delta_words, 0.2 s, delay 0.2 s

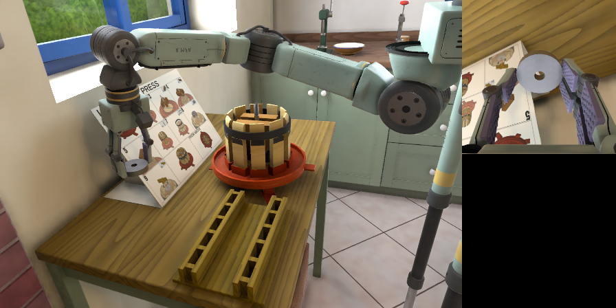R -239 328 636, -10 99 9, -72 -1 -69, 57. Base. Camera 1259, -3 46 89, 100 7 0

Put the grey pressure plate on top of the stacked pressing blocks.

R right 85 up 45 away 38 tipright 1 close 9
